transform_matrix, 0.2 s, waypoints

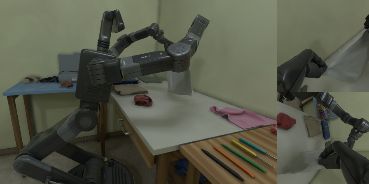R 545 37 1102, 36 34 -87, -69 72 0, 0, tips 16 39 126, 22 54 126, 6 52 127, -12 47 122, -27 49 109. L 537 241 1103, 17 2 -98, -98 -10 -17, 0, tips 14 -45 123, 21 -49 125, 4 -47 124, -13 -47 122, -28 -49 110. Base. Camera 105 -900 1139, 17 95 -26, 99 -17 4
right matrix: -0.629 -0.690 0.359 0.545 -0.599 0.724 0.343 0.037 -0.496 0.001 -0.868 1.102; gripper: 0.000; thumb: 0.016 0.039 0.126; index: 0.022 0.054 0.126; middle: 0.006 0.052 0.127; ring: -0.012 0.047 0.122; little: -0.027 0.049 0.109
left matrix: 0.098 -0.980 0.172 0.537 -0.995 -0.096 0.018 0.241 -0.001 -0.173 -0.985 1.103; gripper: 0.000; thumb: 0.014 -0.045 0.123; index: 0.021 -0.049 0.125; middle: 0.004 -0.047 0.124; ring: -0.013 -0.047 0.122; little: -0.028 -0.049 0.110
base: 0.000 0.000 0.000

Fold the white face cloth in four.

right matrix: -0.636 -0.683 0.358 0.543 -0.593 0.730 0.339 0.036 -0.493 0.003 -0.870 1.103; thumb: 0.020 0.077 0.107; index: 0.019 0.034 0.117; middle: 0.005 0.038 0.120; ring: -0.011 0.043 0.120
left matrix: 0.076 -0.981 0.176 0.539 -0.997 -0.075 0.015 0.241 -0.002 -0.177 -0.984 1.103; thumb: 0.019 -0.073 0.108; index: 0.019 -0.031 0.117; middle: 0.005 -0.040 0.120; little: -0.027 -0.049 0.110
